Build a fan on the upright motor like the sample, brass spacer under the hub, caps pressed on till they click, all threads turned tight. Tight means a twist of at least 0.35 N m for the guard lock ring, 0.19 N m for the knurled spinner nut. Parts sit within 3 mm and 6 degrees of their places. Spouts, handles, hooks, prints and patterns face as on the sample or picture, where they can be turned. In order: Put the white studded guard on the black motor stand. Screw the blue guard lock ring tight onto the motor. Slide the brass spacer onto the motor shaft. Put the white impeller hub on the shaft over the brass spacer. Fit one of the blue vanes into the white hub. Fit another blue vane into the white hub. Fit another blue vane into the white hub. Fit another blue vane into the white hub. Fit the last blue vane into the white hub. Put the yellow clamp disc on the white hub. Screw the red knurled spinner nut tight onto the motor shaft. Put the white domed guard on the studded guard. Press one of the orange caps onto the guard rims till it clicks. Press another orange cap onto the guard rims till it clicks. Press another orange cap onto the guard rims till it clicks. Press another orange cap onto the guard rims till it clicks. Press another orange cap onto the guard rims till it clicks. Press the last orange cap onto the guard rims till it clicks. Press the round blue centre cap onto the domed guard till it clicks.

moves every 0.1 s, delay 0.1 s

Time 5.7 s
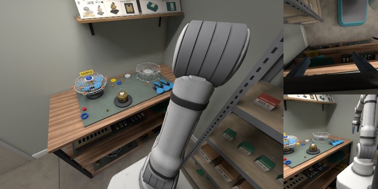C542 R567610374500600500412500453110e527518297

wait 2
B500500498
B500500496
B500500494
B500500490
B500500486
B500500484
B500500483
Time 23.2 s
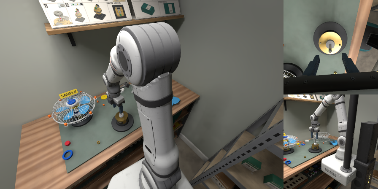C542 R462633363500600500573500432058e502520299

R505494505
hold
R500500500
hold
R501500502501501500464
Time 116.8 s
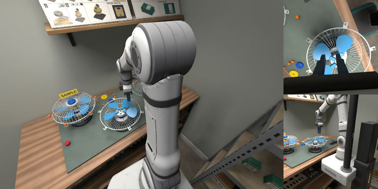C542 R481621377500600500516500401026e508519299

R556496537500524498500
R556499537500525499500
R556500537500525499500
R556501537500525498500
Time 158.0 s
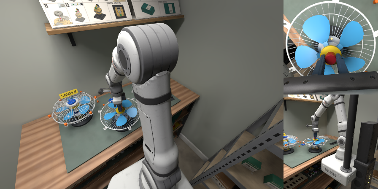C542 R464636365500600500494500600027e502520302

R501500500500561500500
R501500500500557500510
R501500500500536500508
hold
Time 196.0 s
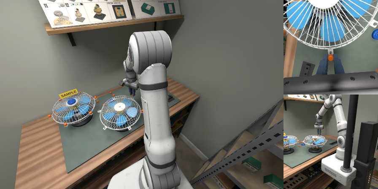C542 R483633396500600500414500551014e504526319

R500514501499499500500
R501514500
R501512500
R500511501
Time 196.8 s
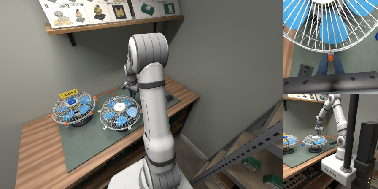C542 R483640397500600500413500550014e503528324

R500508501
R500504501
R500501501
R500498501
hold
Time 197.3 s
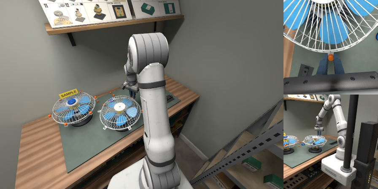C542 R483640396500600499413501550014e503528323

hold
R500500500500500500500
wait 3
R500500500500500500510
R500500500500500500509
hold
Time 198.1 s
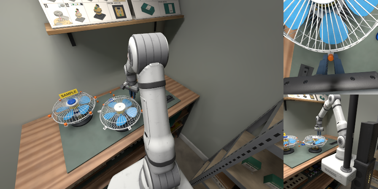C542 R483640396500600499413501550014e503528323

hold
hold
hold
R500491501
R498482503500501500507
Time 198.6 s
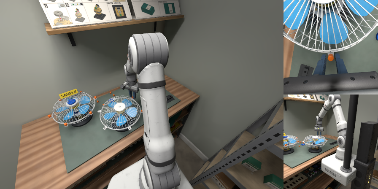C542 R483640396500600499413501550023e503528323

R489478509499503501500
R477480518497505503500
R463488530494507504500
R453497537493509505500
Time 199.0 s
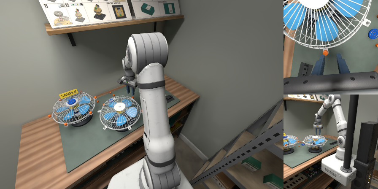C542 R478632401498600497416500554030e502529324

R446506535492511506500
R443513528493511507500
R442523514493511507500
R443532500494510507500
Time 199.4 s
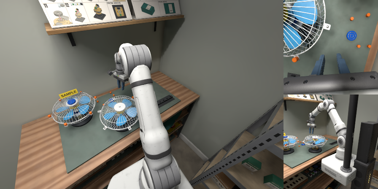C542 R456633414489599487424500566030e493542340

R445538491495510507500
R447539488495509506500
R453537488496508505500
R462535489497506505500
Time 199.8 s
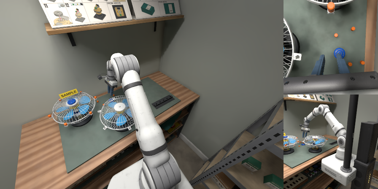C542 R433648413478596481435500576030e482554347

R476528491
R488520494
R496511498500501501500
hold
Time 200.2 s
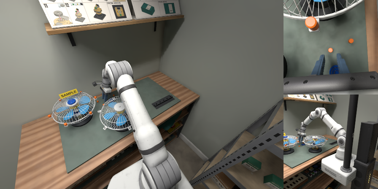C542 R421660409473594479439500579030e476560349

hold
hold
R499507498
R497515496
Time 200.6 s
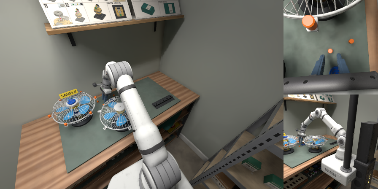C542 R421661409472594479439500579030e476561349

R495520495
R494519495
R496515496
R497511497
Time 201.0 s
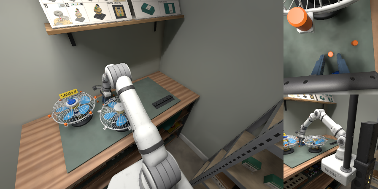C542 R419668407472594479439500579030e474564350

R499506499
hold
hold
R500499500500500499470
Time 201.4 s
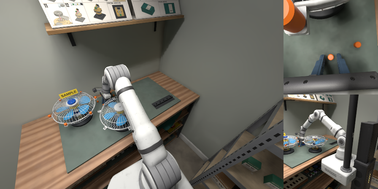C542 R418672407472594479439500579030e473565351

hold
R500500500500500500500
hold
hold
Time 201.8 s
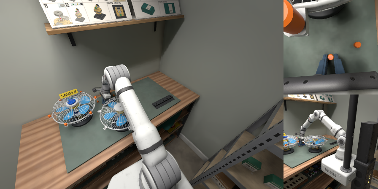C542 R418671407473594479439500579015e473565351

hold
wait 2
R503490502
R506478503
R511462499500497500500
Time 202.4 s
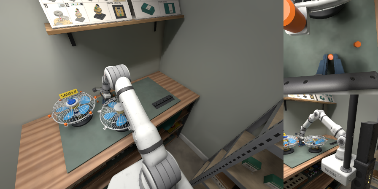C542 R419670407473594479439500579014e474565351

R515451491500493500500
R518443484500490500500
R520440478500487500500
R521439475499486500500
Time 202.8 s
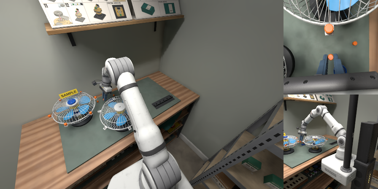C542 R425651404475594478433499574014e479553344

R521439474499486499500
R524443470500484499500
R529451464500480499500
R536467456499476500500
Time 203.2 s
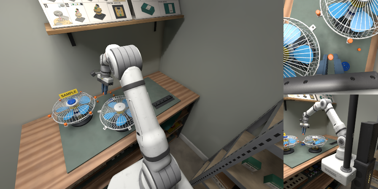C542 R434625393480594473418499558014e487538331

R541483450499472500500
R544494446499470499500
R545499445499469499500
R545503445499469499500
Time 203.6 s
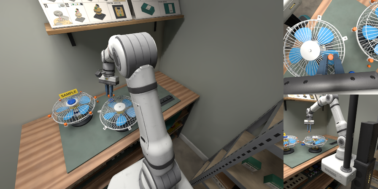C542 R450616372492594468403499523014e496526315

R545507446500470499500
R543515447500471499500
R541522449500472499500
R536527456499475499500
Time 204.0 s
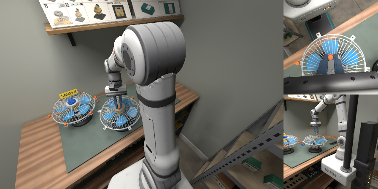C542 R469619350507594468402500479014e505519297

R530528464499480499500
R518525478500488500500
R508520490500494500500
R502512498
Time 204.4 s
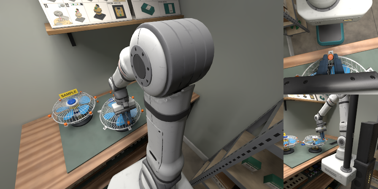C542 R481630334516594471412500452014e509517289

hold
R500500500
hold
R500501500
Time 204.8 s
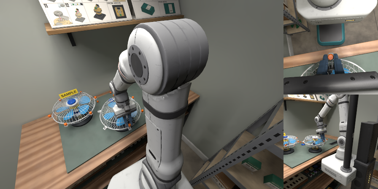C542 R482633334517594471413500450014e508517290

R499505500
R499510500
R499513500
R500513500
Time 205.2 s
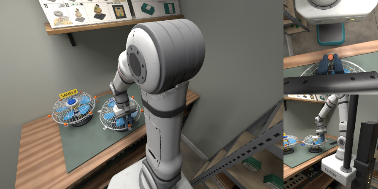C542 R482635334517594471413500450014e507517292

R500511499
R500509500
R500508500
R500510500
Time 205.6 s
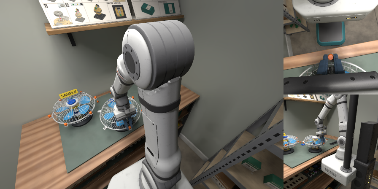C542 R482640334517594470413500450014e505518295

R500510500
hold
hold
R500504500
R500499500
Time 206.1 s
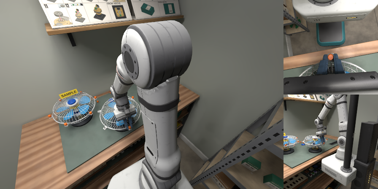C542 R482640334518594470413500450014e505518296

R500498500
hold
hold
R500500500
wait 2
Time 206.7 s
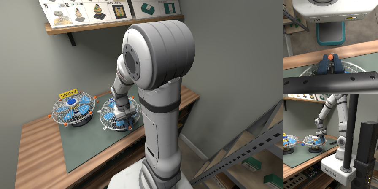C542 R482640334517594471413500450014e506518295

hold
R500500500500500500510
R500500500500500500509
hold
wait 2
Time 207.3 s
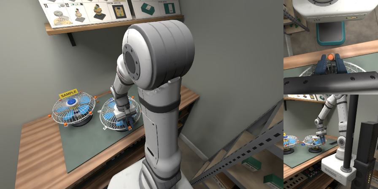C542 R482640334517594471413500450023e505518295

hold
R500491500
R500481500500500500507
R500466500
R498456503
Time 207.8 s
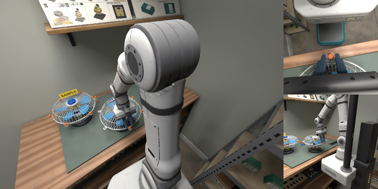C542 R482636334517594471413500450023e507518292

R490458521502501501500
R481469542504501502500
R474484557504500502500
R470495563504500503500
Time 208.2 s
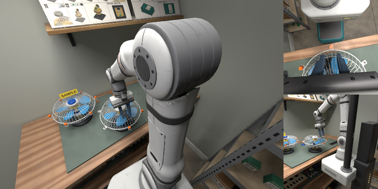C542 R478619343515595474413501451030e509517289

R469500565505501503500
R470501566506501503500
R470501566506501503500
R470502566506501504500
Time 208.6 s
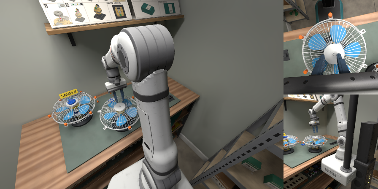C542 R465618369511597480412500452030e500522307

R469502566506501504500
R470503565507500503500
R470510564507500503500
R471520561506501503500
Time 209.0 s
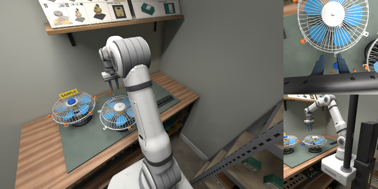C542 R452618397507599488412500453030e490533325

R475535555505501503500
R478547548505500503500
R480554543504500503500
R481556540504501502500
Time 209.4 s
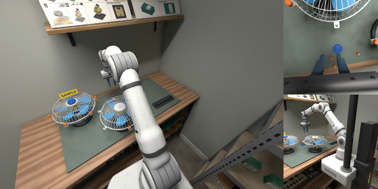C542 R442631420503600495411500454030e481550343

R484554535504501502500
R487549528503500502500
R492538517
R497528507
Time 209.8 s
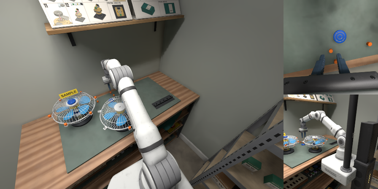C542 R435653435500600499411500454030e476570355

R499514501501500500500
hold
hold
hold
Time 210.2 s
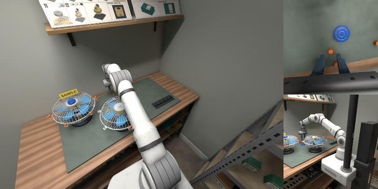C542 R434660437500600500411500454030e474575357

R500508500
R500516500
R500522500
R500521500
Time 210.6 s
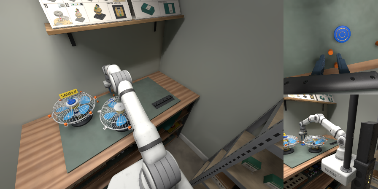C542 R434664437500600500411500454030e474577358

R500517500
R500512500
R500506500
hold
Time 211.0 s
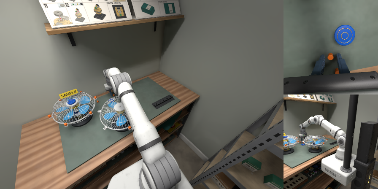C542 R434671437500600500411500454030e473580359

hold
R500499500501500500470
hold
hold
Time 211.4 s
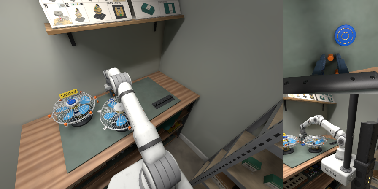C542 R434672437500600501411500454023e473580359

hold
hold
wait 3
R501490499
R501479498
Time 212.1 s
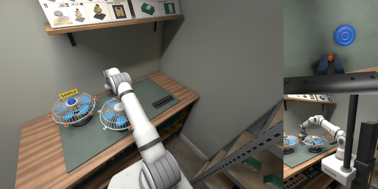C542 R434672437500600501411501454014e473580359

R502465493
R504456486
R507449477500499500500
R510446470
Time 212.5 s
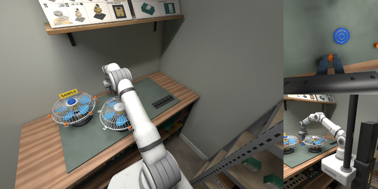C542 R435658434500600501411501454014e475570355

R511446465499499500500
R512450462499499500500
R514461456
R516473449500499499500
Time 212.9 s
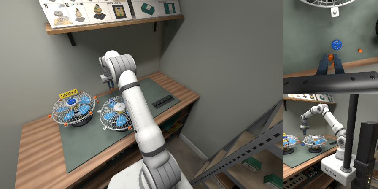C542 R439636420500600501412500453014e481549341

R517488449500498499500
R514500456
R509510472
R504514488
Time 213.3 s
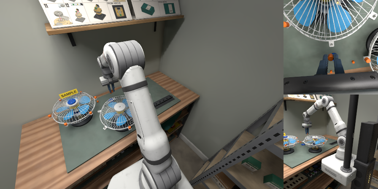C542 R445629400500600502413501451014e488533325

R501511497
hold
hold
hold
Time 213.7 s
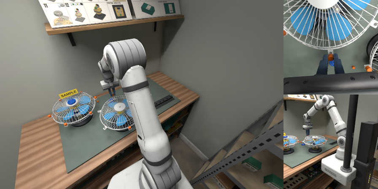C542 R446634396500600501413501451014e488533324

R500505502
R499511502
R499514501
R500513500
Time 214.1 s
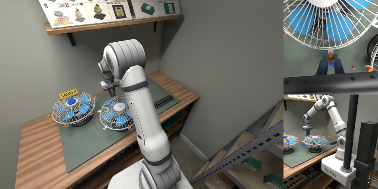C542 R446636397500600501413501451014e488533325

R501511500
R500511500
R500510500
R499512500
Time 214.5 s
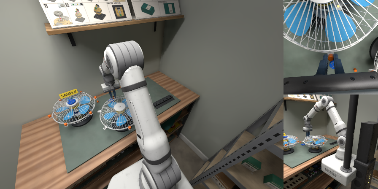C542 R446640397500600501413501451014e487535327

R499513500499499500500
hold
hold
R499509500
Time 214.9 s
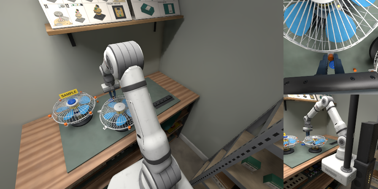C542 R446640398500600501413501450014e486535328

R499505500
R499502500
R499499500
R499498500
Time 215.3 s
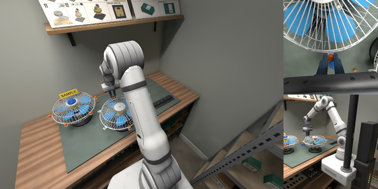C542 R446640397500600501413501450014e487535327

hold
hold
R500500500500500500500
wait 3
R500500500500500500510
R500500500500500500509
hold
